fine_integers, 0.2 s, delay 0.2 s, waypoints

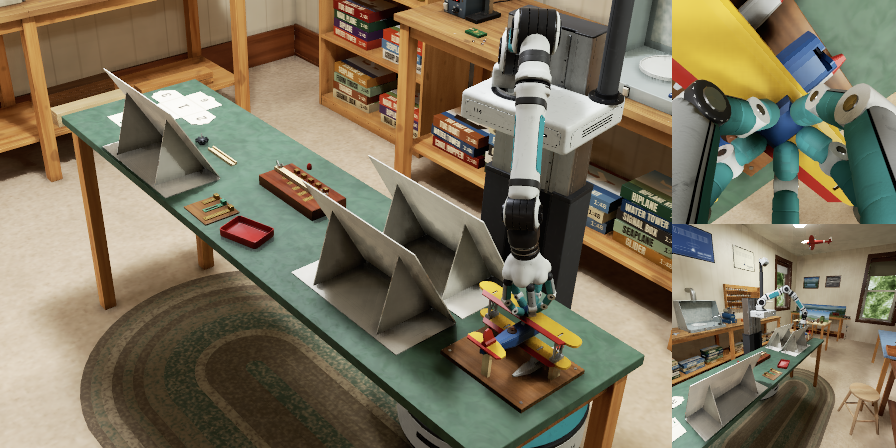R 503 375 148, -13 11 -98, 19 98 8, 18, tips 0 -19 144, 19 -6 145, 10 13 144, -8 14 143, -20 -5 145. Base. Camera 1987 1210 1395, -61 -59 -53, -70 72 0
50334,37503,14834,-2764,-29809,-1482,1777,0,-1860,14368,1916,-561,14489,1005,1274,14398,-805,1363,14342,-2007,-539,14493,0,0,0

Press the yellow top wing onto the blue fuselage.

50329,37566,14165,-2627,-29883,-1595,326,0,-364,13572,-1085,-366,12490,1210,-31,13894,-1382,-10,13848,1092,-411,12382,6,42,1
